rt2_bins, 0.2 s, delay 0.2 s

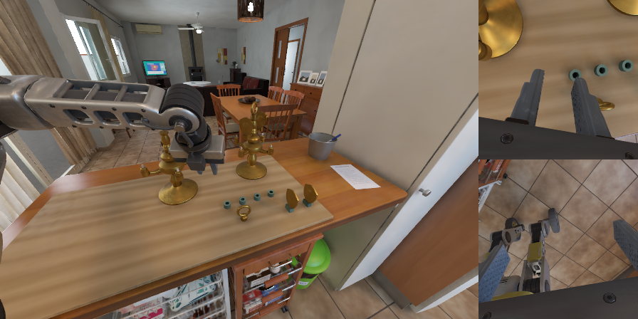R 340 -300 218, 0 0 -100, 0 -100 0, 110. L 431 239 177, 43 14 -89, 30 -95 -1, 30. Base. Head 20 31. Camera 124 32 428, 80 30 -52, 35 -94 0

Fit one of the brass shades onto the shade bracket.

0 128 128 128 128 128 128 0 137 95 120 131 124 141 194 128 128 128 128 128
